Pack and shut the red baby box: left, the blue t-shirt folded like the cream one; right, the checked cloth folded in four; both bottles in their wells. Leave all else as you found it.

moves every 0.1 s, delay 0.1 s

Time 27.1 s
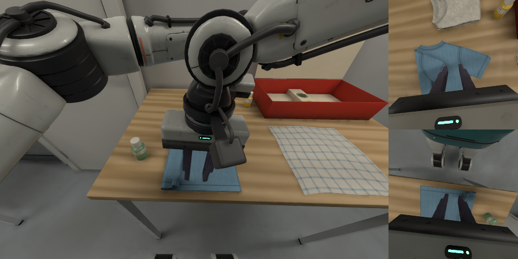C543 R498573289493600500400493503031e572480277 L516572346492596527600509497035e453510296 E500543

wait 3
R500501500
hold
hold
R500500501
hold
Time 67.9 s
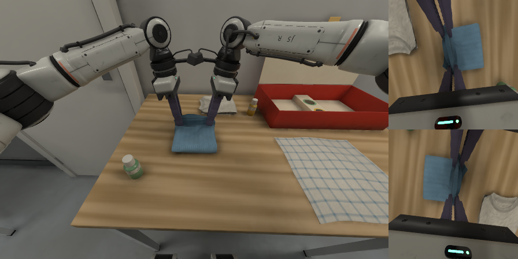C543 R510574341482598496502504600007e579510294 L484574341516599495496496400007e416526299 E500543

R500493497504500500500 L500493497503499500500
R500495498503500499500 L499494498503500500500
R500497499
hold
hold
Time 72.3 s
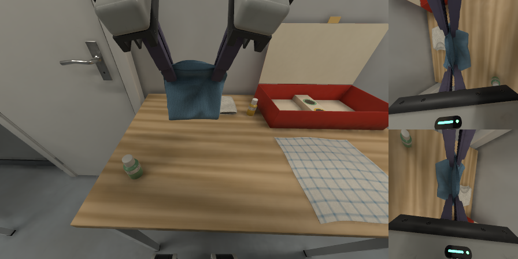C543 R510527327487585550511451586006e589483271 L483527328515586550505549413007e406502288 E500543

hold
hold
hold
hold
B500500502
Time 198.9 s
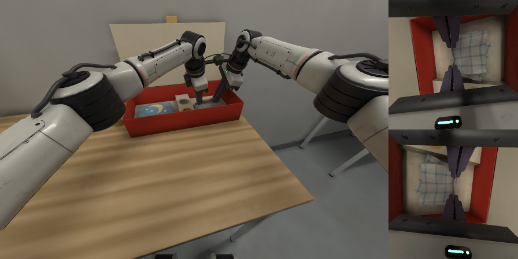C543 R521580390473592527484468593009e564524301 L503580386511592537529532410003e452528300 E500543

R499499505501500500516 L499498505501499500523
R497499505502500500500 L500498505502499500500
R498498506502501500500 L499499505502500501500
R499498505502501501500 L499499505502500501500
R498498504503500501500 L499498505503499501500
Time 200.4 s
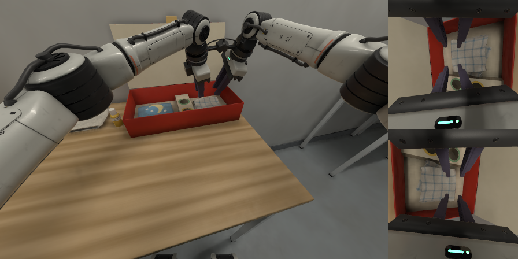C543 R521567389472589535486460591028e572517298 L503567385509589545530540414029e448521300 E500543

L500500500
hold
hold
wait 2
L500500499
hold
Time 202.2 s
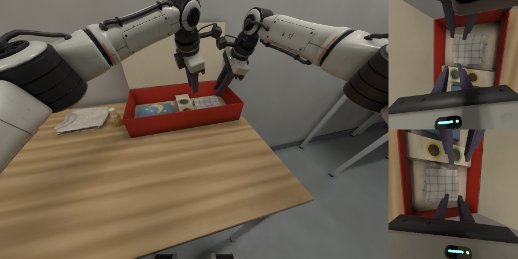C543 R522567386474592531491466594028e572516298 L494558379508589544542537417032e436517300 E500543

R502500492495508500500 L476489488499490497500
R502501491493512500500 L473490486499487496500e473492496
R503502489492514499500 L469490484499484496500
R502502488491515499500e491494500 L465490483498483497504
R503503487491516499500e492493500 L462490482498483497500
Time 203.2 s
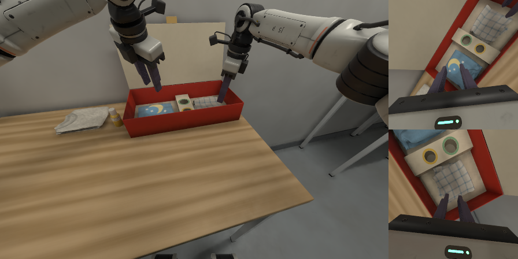C543 R525570373489599512542494590028e565513298 L456549361495590543586526456041e401514291 E500543

R503506491494515497500 L464503483499484493500e469506483
R502507491495514496500 L465505484499485492503e469504480
R502507492496514496500 L466505485500485492500e471507480
R501507493496513497500 L468506485500486493500
R501507493495512497500 L471508486500487494500
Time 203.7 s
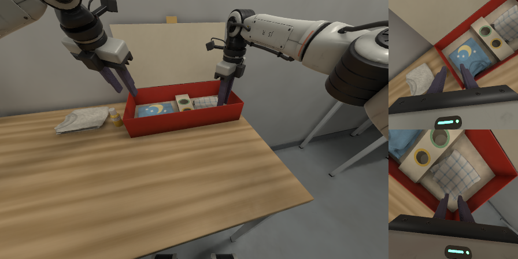C543 R526574369497600504565499576028e561514299 L436551352496590542598512483044e384518280 E500543

R501507494496512497500 L473508488500488494503
R501507495497510497500 L475507489500489494500
R502506495497509498500 L477507490500491495500
R501505496497508498500 L480508492500492496500
R501505497497507498500 L484506493500493497500
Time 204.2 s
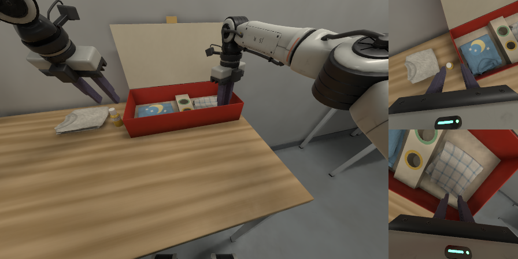C543 R527577366502600497579500562028e556516300 L423555347497590543600502503047e374523270 E500543

L491504496500496498500
L497501499
hold
L500500500
hold
R500502499
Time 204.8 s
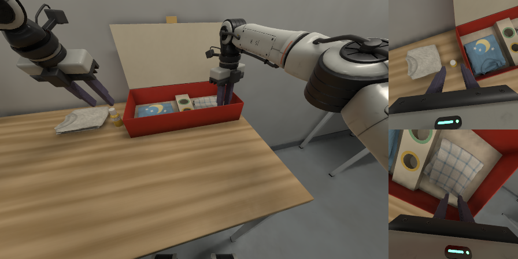C543 R527578366503600496581500559028e555517300 L420556345497590543600500507047e373524268 E500543

R500505499
R500507500
R500508500
R500508499
R500508499
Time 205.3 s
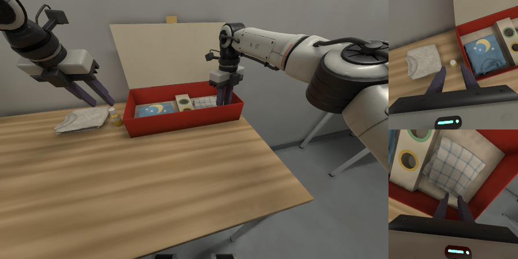C543 R527581365503600496581500559028e557518300 L420556345497590542600500507047e373524268 E500543

R500507500
R500506501
hold
hold
R500503500500500500497
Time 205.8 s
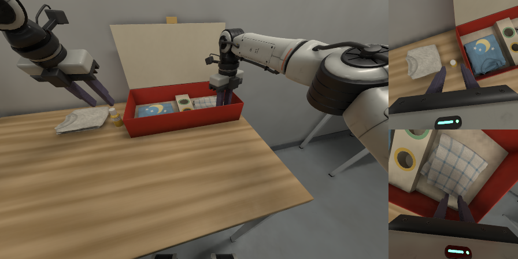C543 R527583365503600496581500559028e557519300 L420556346497590543600500507047e373524269 E500543

hold
hold
hold
R499504500499500500496
L500500500
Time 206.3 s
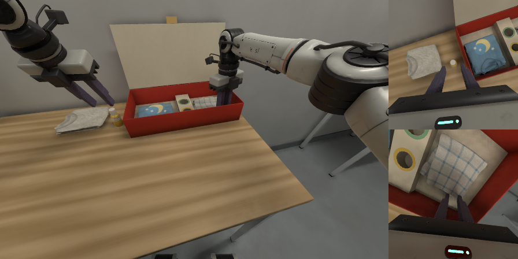C543 R527583366504600497581499559021e557519300 L420556345497590543600500507047e373524269 E500543

R499503499499500500497
hold
hold
R499504499500499501497
hold
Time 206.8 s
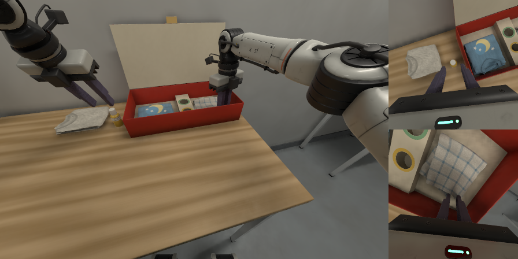C543 R527583366504600497581499559016e558519300 L420556345497590543600500507047e373524269 E500543

hold
hold
R499504499499500500496
hold
hold
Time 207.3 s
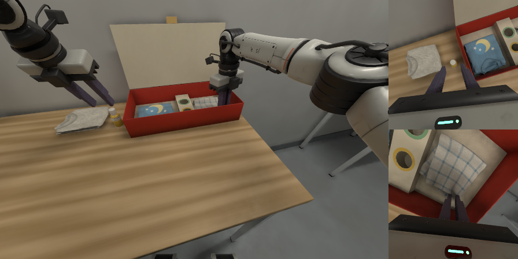C543 R527583366504600497581499559012e558518300 L420556345497590543600500507047e373524269 E500543

hold
R498504499498500501497
R498504499498500501497
R498504498499500500497
hold
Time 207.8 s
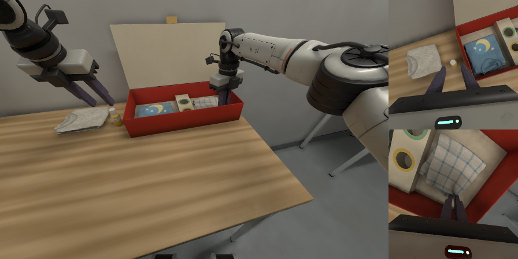C543 R527583366504600497581499558003e557519300 L420556345497590543600500507047e373524269 E500543

R499504499499499500506
hold
hold
hold
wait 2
R500497499500500500504
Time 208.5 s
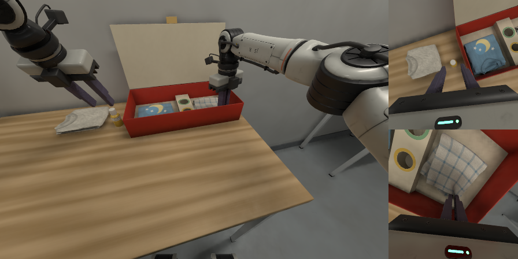C543 R527583366504600496581499559007e557519300 L420556345497590543600500507047e373524269 E500543

R500490499499501501508
R499485499499502501500
R496483498500503501504
R493483497500505502500
R491485497499506503503
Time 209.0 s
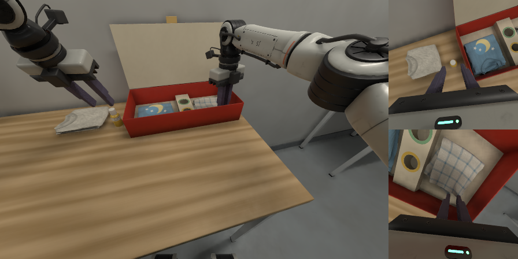C543 R526576365502600496583501556019e556516299 L420556345497590542600500507047e373524268 E500543

R488491497499507503500
R485496497499508503500
R483498497499508504500
R481499497499508504505
R481499498499508504500
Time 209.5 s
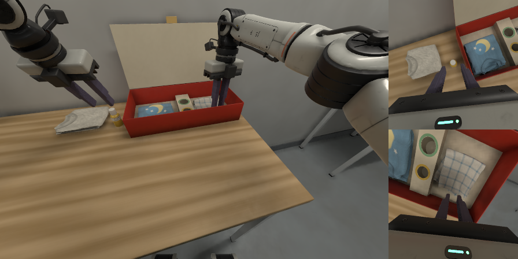C543 R518573363494600494590508543028e553515299 L420556345497590542600500507047e373524268 E500543

R481500498499507503500
R483502498499506503500
R485503498499505502500
R487505498500503501500
R489506498500502501503
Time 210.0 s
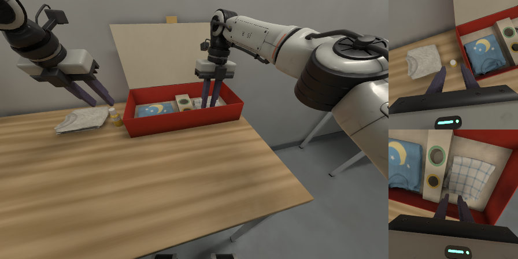C543 R509573362489599493594513532027e549516299 L420556345497590542600500507047e373524268 E500543

R495504500
hold
R500501500
hold
R500500500
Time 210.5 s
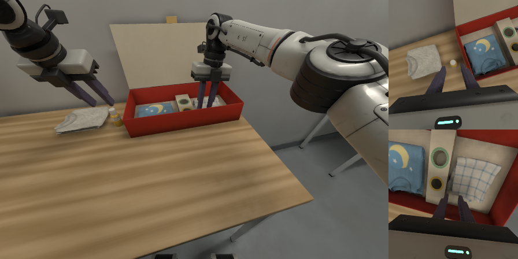C543 R506575362488599494594513531030e549517299 L420556345497590542600500507047e373524268 E500543

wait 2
R500502501
R500505501
R500509501
R500510502
R499510502500500501500
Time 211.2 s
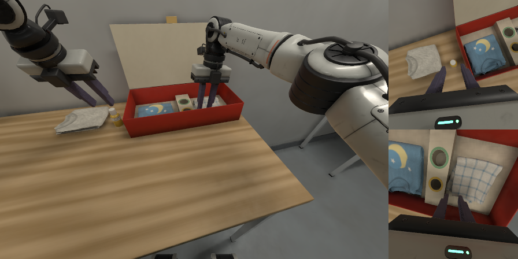C543 R506578362488599494594513531030e548519300 L420556345497590542600500507047e373524268 E500543

R499510501
R500509500
R500507500
R500503500500500500497
R500501500500500500493
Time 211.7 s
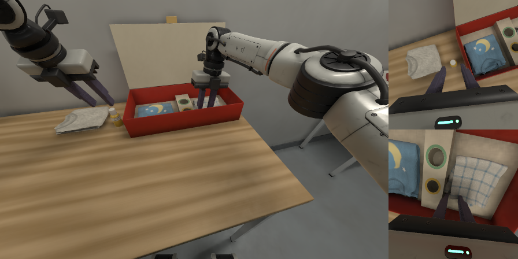C543 R506582362487599494594514531030e550521300 L420556345497590543600500507047e373524269 E500543

R501502500
R502502501499500500490
R503501501499500500495
R503501501500500500492
R503502501
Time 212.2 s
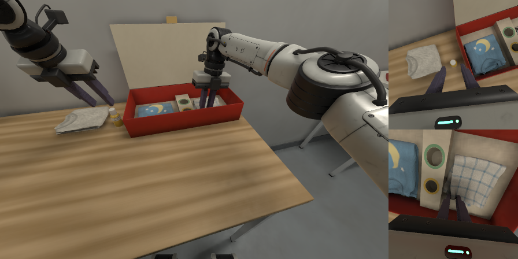C543 R507582363487599493594514531012e550521300 L420556345497590542600500507047e373524268 E500543

R503501501500500500496
R504501501
R503501501500500500495
R503501502
R503502502
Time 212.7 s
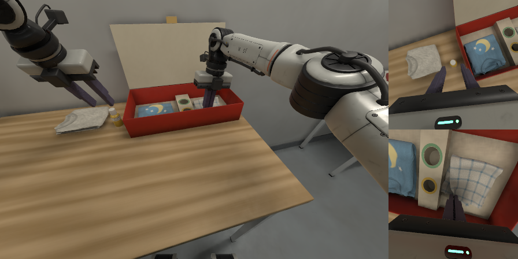C543 R509582363487599493594514531002e550521301 L420556345497590543600500507047e373524269 E500543

hold
hold
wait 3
R501498500
R500495500
R498492500
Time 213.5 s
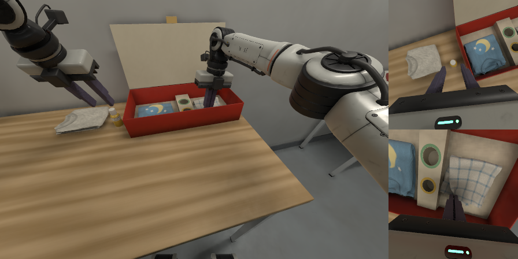C543 R509581364487599493594514531002e550521300 L420556345497590542600500507047e373524268 E500543

R496491499
R493492499
R490494499
R490496499500501501500
R491498500500503501500
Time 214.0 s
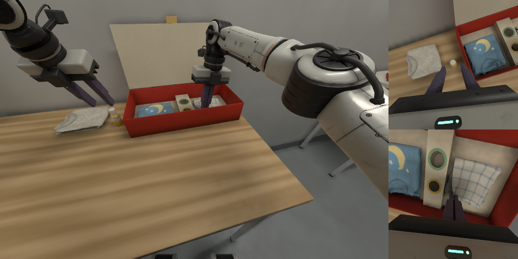C543 R505578363487599493594514530002e546520300 L420556345497590542600500507047e373524268 E500543

R492500501499504502500
R493502500499504502500
R495502500500504502500
R497502501500504502500
R498502501499503502500
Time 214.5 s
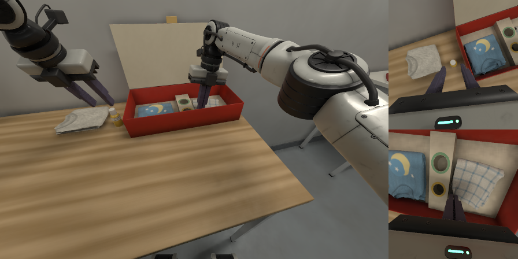C543 R502578363483598494596518523002e545520300 L420556345497590543600500507047e373524269 E500543

R498503500499502501500
R499502500500501501500
hold
hold
hold
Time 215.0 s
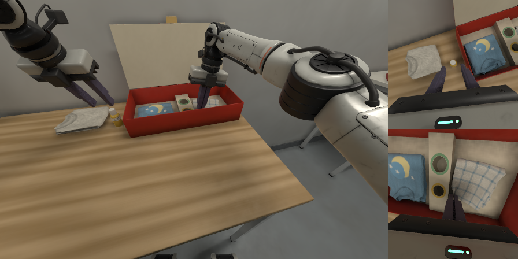C543 R502579363481598493596520521002e545521300 L420556345497590542600500507047e373524268 E500543

R500502500
R500505500500501500510
R501505500500501500505
R501503500500500500511
R501501500
R501500500
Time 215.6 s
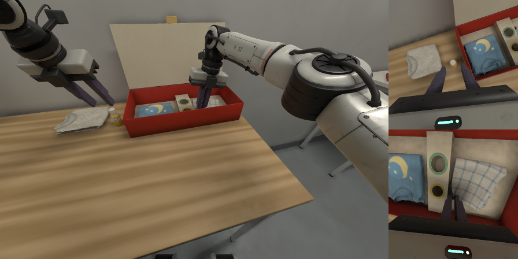C543 R502581363481598494596520520008e547521300 L420556345497590542600500507047e373524268 E500543

R501498501
R501497501
R500494500
R501490500
R503485500
